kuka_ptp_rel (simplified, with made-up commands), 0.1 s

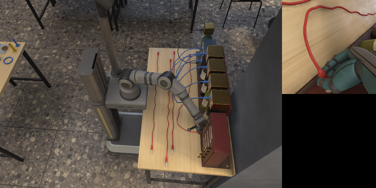R joints 11 65 -27 68 -130 -58 25, 539 -213 70, 26 -40 -88, -8 90 -43, 13, tips 14 25 104, 18 51 106, 4 50 105. Torso joints 577. Base. Camera 269 -794 1476, -9 52 -85, 100 8 -5

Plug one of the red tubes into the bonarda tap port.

PTP_REL {A1 0.56, A2 -1.25, A3 0.99, A4 2.29, A5 1.09, A6 1.81, A7 -2.83}
GRIP(19.4)
SET_thumb({thumb_x -0.5, thumb_y -1.9, thumb_z -0.2})
SET_index({index_x 0.0, index_y 3.1, index_z -0.7})
SET_middle({middle_x 0.0, middle_y 3.2, middle_z -0.1})
